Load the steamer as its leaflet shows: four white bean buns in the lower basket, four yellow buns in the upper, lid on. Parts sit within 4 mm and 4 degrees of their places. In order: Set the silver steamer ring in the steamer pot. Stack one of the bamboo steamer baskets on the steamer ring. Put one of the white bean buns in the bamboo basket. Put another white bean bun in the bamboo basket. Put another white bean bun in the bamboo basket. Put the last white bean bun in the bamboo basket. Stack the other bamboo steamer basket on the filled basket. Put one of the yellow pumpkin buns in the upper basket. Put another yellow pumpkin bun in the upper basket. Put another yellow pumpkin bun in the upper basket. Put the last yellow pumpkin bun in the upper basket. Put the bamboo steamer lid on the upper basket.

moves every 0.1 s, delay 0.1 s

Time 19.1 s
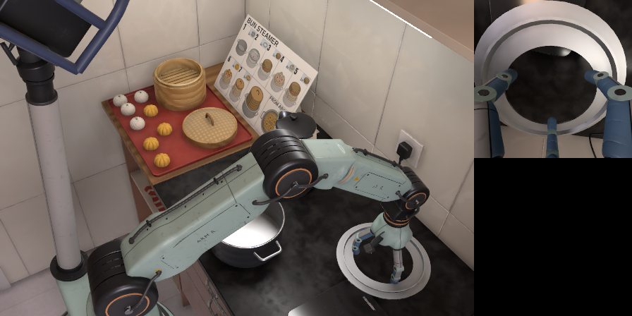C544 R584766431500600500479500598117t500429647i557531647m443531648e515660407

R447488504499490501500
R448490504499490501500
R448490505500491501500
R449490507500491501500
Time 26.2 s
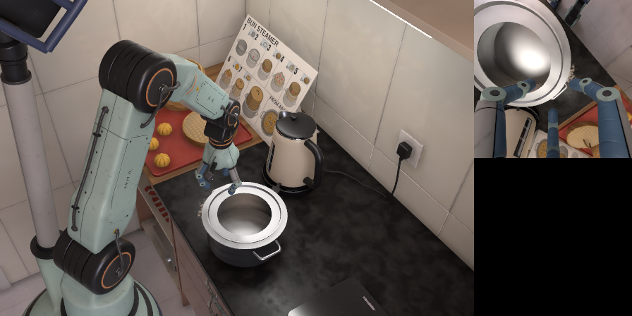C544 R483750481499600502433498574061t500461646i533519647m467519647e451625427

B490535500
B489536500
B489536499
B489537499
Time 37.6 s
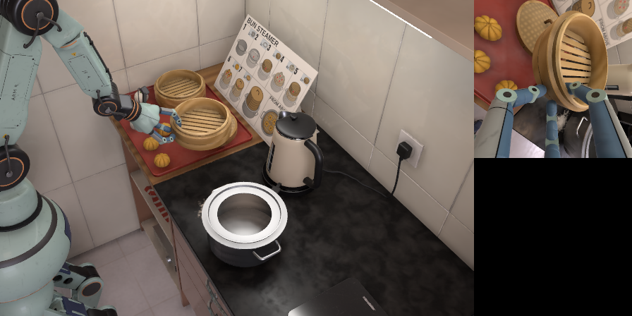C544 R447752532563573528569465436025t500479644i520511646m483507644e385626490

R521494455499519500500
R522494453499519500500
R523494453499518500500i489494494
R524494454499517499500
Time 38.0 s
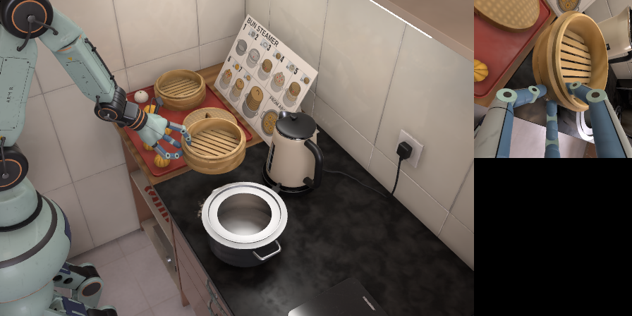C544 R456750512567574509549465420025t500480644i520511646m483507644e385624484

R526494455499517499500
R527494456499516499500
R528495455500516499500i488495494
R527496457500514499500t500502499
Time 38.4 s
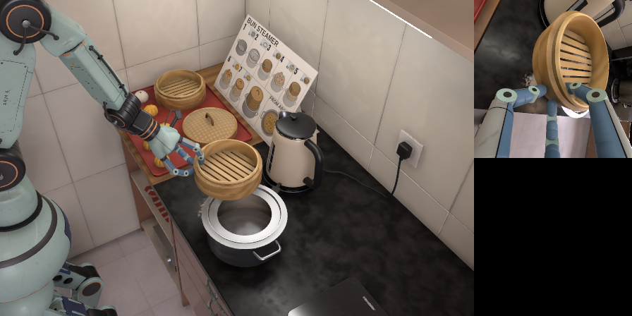C544 R467747491567574492529465411025t500480644i520510646m484507644e387624479

R526498460499512499500
R522502467499510499500m508501497
R517505474499508500500
R510503485
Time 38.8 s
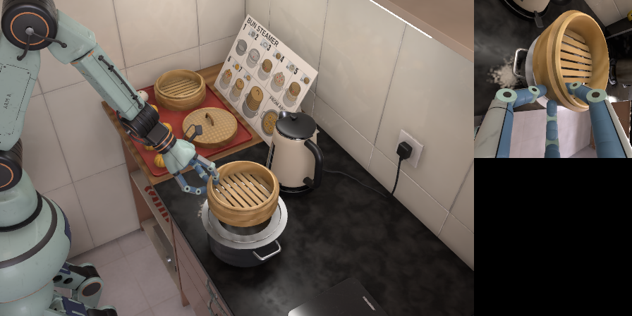C544 R476747475565574481514465407025t500480644i520511646m484507644e393625476

R503501495
Rm509502498
hold
hold
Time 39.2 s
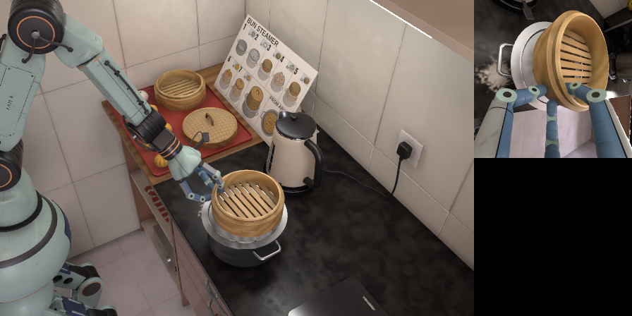C544 R479748469563574478509464407025t500480644i520511646m484507644e395627475

R498502505500503498500
R496505508500505498500m508501497
R497508507500504498500
R499510504500503499500
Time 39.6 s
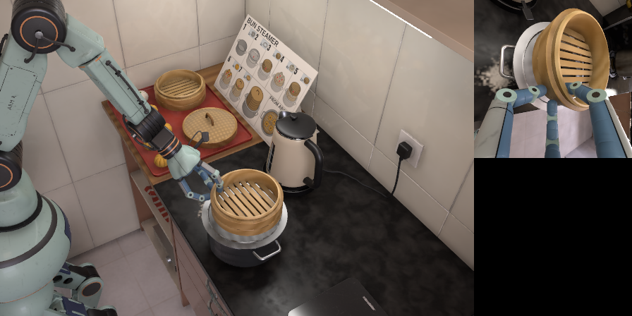C544 R478749471563574475505464407025t500480644i520511646m484507644e396627477

R499511501i488495494
R499509500500500499500
R499508500m509501497
R500506500t500501500
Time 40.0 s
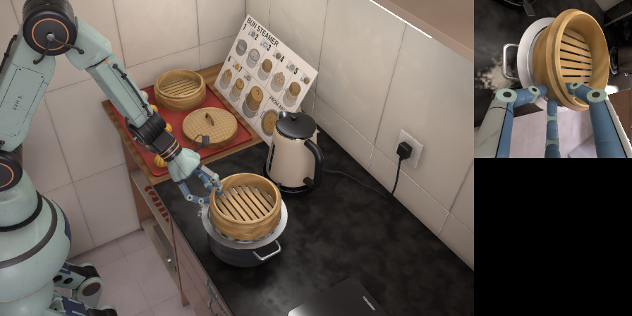C544 R478754472563573474503464407025t500480644i520511646m484507644e400630479

hold
hold
hold
R500500500500500500500i490497496m506500498
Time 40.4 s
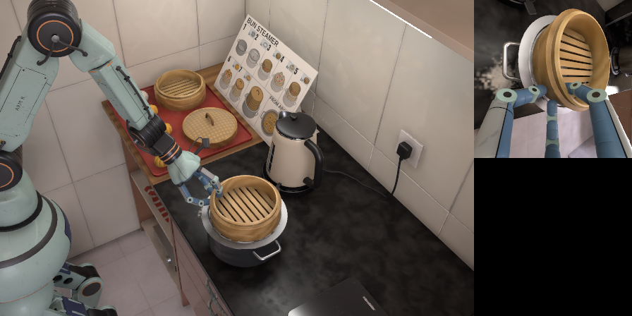C544 R478756472563573474503464407025t500480644i520511646m484507644e402631479

Ri497499499m502500499
Rt500499500i501501500m499501500
Rt500497500i503501500m497502500
Rt500494500i504502499m495503500
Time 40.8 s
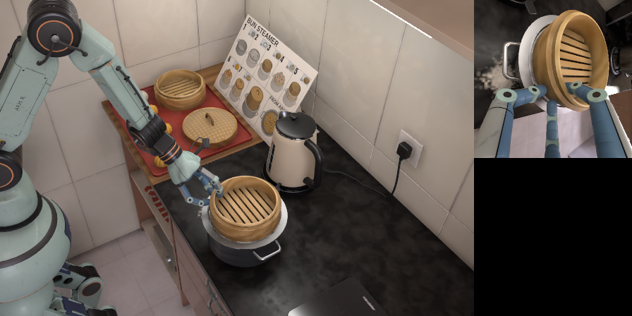C544 R478756472563573474503465407026t500479644i522512647m483507644e402631479

Rt500486502i511507500m487509502
Ri509506500
Rm491507502
Ri502502500m495504501
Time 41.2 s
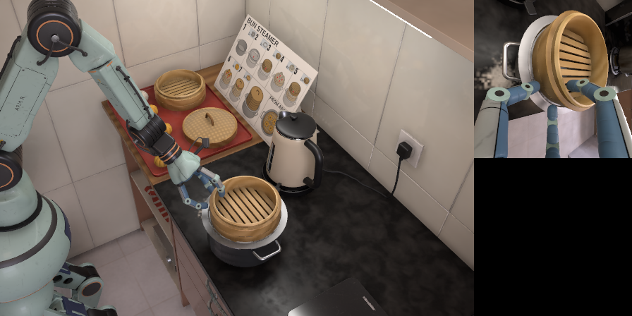C544 R478756472563573474503465407048t500468646i530516646m474514646e402631479

Rt500498500
hold
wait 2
R496487503501497499500t500496500i504502500m496503500
R491475508503494497500
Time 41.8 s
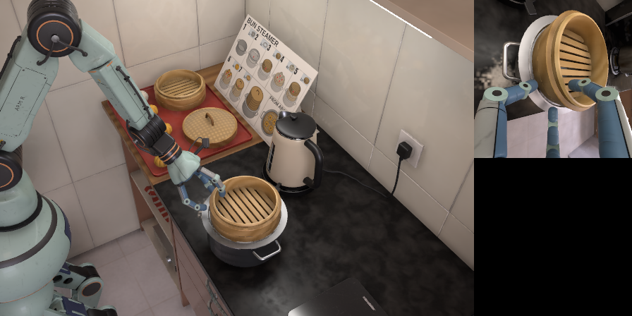C544 R478756472563573474503464407056t500464646i531518646m469518646e402631479

R485476516503490498500
R481484525502486501500m498501500
R480493530501484503500
R480500530501483505500
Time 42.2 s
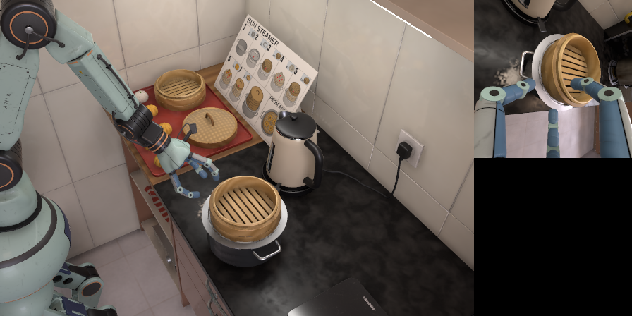C544 R472746479568572486516468407064t500460646i535520646m465520646e390624476

R480504531500483506500
R480505532500483506500
R479506535500483507500
R478507536500483508500
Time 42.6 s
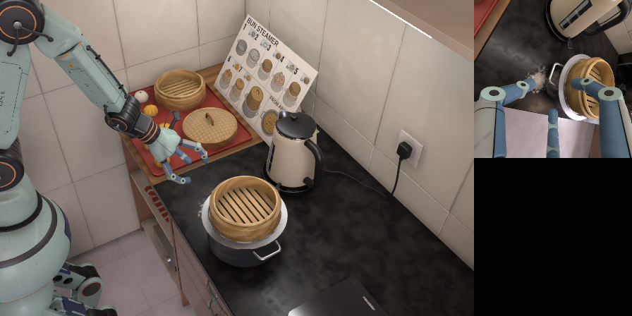C544 R464748494563577503541470414065t500460646i535520646m465520646e385622477

R478507537500483508500
R477507539500483509500
R478507538499484509500
R478507540499484509500
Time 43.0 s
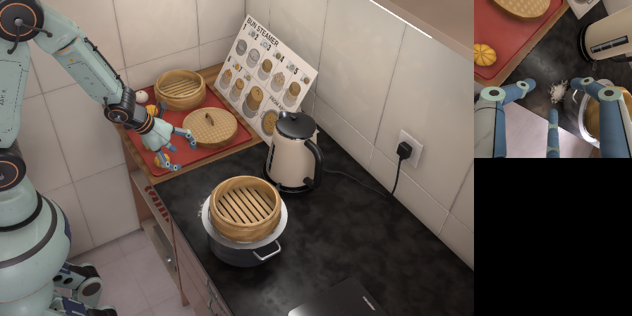C544 R454751511551584517565476428065t500460646i535520646m465520646e384622479

R477506540499484509500
R478505540499484509500
R478505540499484509500
R477505541499484509500
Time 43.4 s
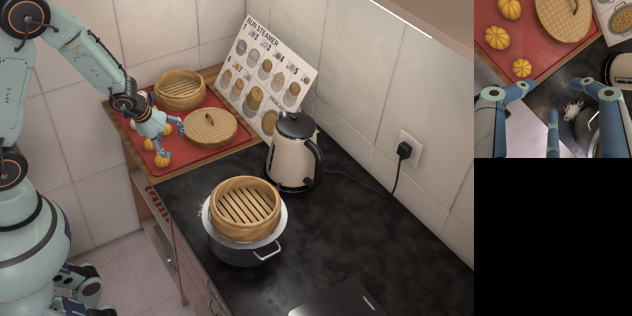C544 R443755527535590526583484446065t500460646i535520646m465520646e385624484

R478505542499484509500
R477505543499484510500
R478506541498485509500
R479506539497484508500
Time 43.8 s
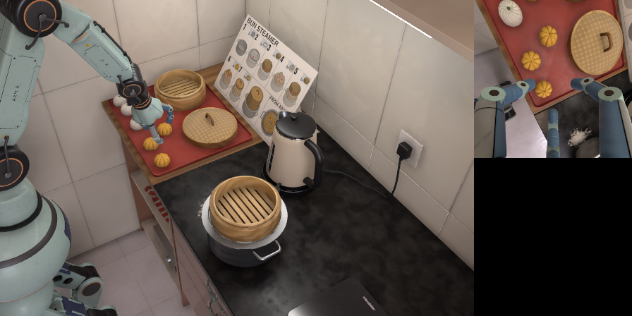C544 R433758545515594530594495468065t500460646i535520646m465520646e388627491

R480506536496484506500
R482505534496484505500
R482505532495483503500
R482506531494483502500
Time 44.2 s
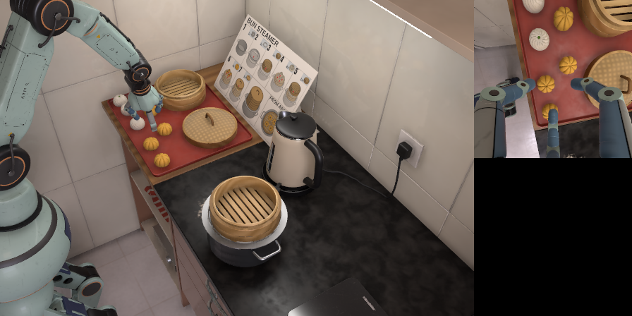C544 R424760562499597525600503491065t500460646i535520646m465520646e390633501

R482506533494484500500
R481506535494484499500
R478507538493484498500
R477508540493485497500
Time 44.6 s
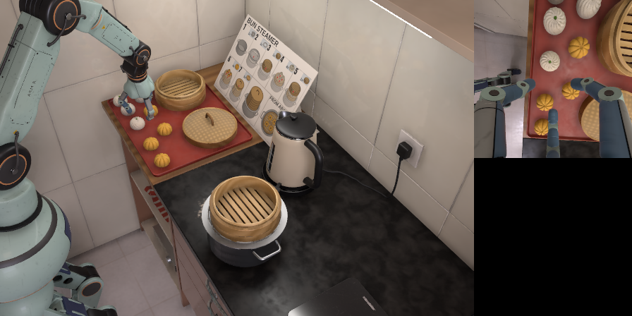C544 R415763576494599515599504516065t500460646i535520646m465520646e389640512

R477509540495487497500
R478511537497489498500
R482514530498491498500
R486516522498494499500
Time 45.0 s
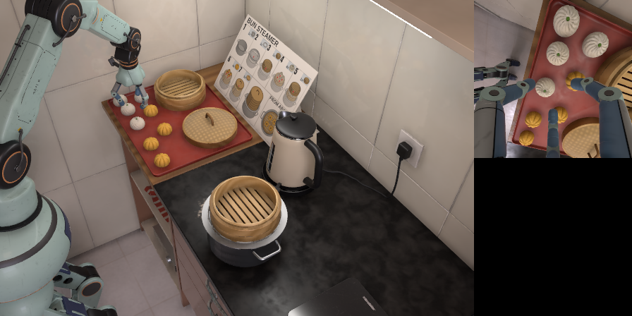C544 R405767593495600505593503536065t500460646i535520646m465520646e385650526

R493510512
R498503504
hold
hold
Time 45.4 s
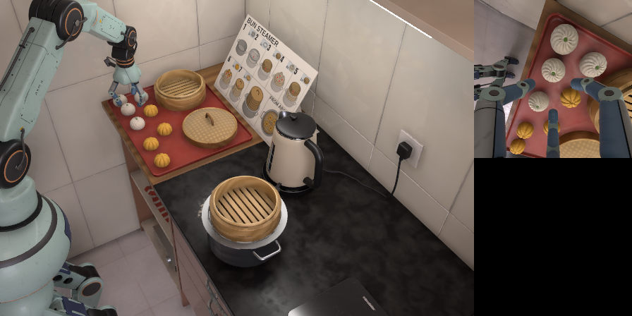C544 R402772599496600502591503541065t500460646i535520646m465520646e383656532

hold
R500510501
R500519501
R501521501500500499500
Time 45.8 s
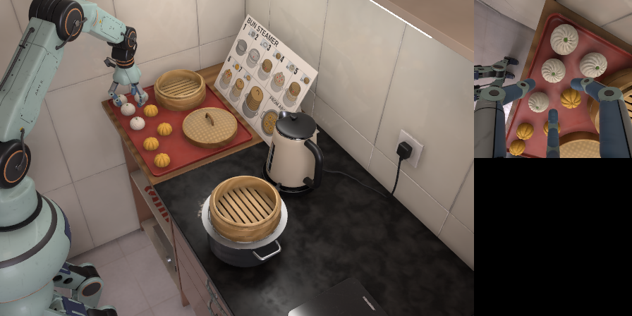C544 R401773599496600503591503541065t500460646i535520646m465520646e384656532

R501520501
R500517500
R500514500
R500508500
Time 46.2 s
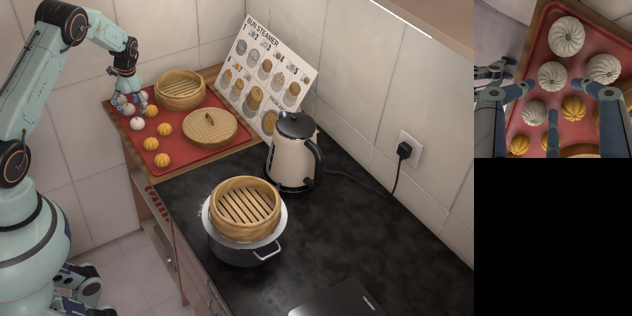C544 R402782600497600502591502541065t500460646i535520646m465520646e385662535

hold
hold
Rt500505500i495497500m505497500
Rt500511500i490494500m510494500
Rt500511500i490494500m510494500
